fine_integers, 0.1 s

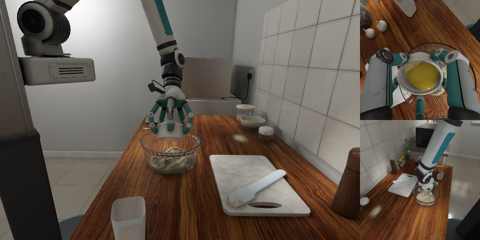R 276 -383 132, -38 -39 -84, 59 59 -54, 79, tips 0 -48 146, 46 -15 146, 28 39 146, -28 38 146, -45 -15 146. Camera -121 -827 358, 67 68 -30, 71 -70 1
27648,-38271,13227,-10790,-26090,7707,7942,0,-4804,14579,4582,-1533,14591,2814,3867,14594,-2767,3833,14579,-4517,-1492,14584

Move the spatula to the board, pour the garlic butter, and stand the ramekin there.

27665,-38230,12936,-10660,-25783,8241,6473,0,-2229,13724,1031,-384,13142,941,746,13154,-719,898,13182,-1072,-425,13187
